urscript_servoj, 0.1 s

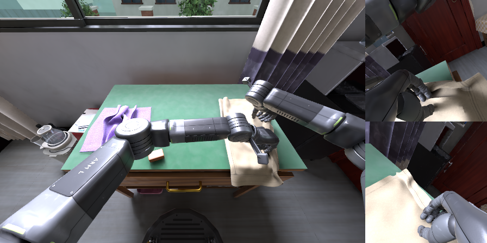R joints 89 49 -84 91 44 -101 118, 592 -378 178, 13 -2 -99, 22 -98 5, 12, tips 15 33 125, 21 60 126, 4 61 125, -13 60 122, -27 62 109. L joints 82 -12 -86 77 65 -40 14, 400 -324 179, -3 -29 -96, -21 94 -28, 12, tips 15 -33 125, 21 -60 125, 4 -60 125, -12 -61 121, -27 -63 109. Torso joints 170. Base. Head 0 39. Camera 170 -3 632, 65 0 -76, 0 -100 0
servoj([1.5596, 0.8558, -1.4718, 1.5812, 0.7745, -1.7621, 2.0625]) # right
rq_move(223) # right
set_thumb([0.015, 0.033, 0.125]) # right
set_index([0.021, 0.060, 0.126]) # right
set_middle([0.004, 0.061, 0.125]) # right
set_ring([-0.013, 0.060, 0.122]) # right
set_little([-0.027, 0.062, 0.109]) # right
servoj([1.4387, -0.2083, -1.5092, 1.3364, 1.1299, -0.6932, 0.2491]) # left
rq_move(223) # left
set_thumb([0.015, -0.033, 0.125]) # left
set_index([0.021, -0.060, 0.125]) # left
set_middle([0.004, -0.060, 0.125]) # left
set_ring([-0.012, -0.061, 0.121]) # left
set_little([-0.027, -0.063, 0.109]) # left
set_torso([0.170])
set_base([0.000, 0.000, 0.0000])
set_head([0.0001, 0.6800])

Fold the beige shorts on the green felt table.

servoj([1.5548, 0.8917, -1.4658, 1.5900, 0.7714, -1.7433, 2.0418]) # right
rq_move(224) # right
set_thumb([0.015, 0.033, 0.124]) # right
set_ring([-0.013, 0.061, 0.122]) # right
servoj([1.4100, -0.2298, -1.5056, 1.3152, 1.0862, -0.6392, 0.2549]) # left
set_thumb([0.015, -0.033, 0.124]) # left
set_middle([0.004, -0.061, 0.126]) # left
